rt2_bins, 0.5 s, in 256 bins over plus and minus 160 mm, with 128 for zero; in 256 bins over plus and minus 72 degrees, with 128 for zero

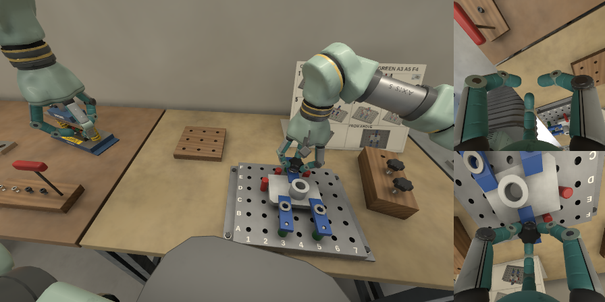R 480 -70 110, 0 -1 -100, 62 78 -1, 30, tips 0 -23 146, 19 12 146, -21 11 146. L 342 427 214, 0 0 -100, 98 19 0, 30, tips 0 23 133, 20 -12 132, -20 -12 132. Base. Head 15 43. Camera 105 23 469, 70 19 -69, 26 -97 0

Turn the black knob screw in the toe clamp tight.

0 128 128 128 129 128 186 182 128 112 133 147 138 136 110 138 135 128 128 128 128 128 128 201 128 128 128 128 128 128 128 128 128 128 128 128 128 128
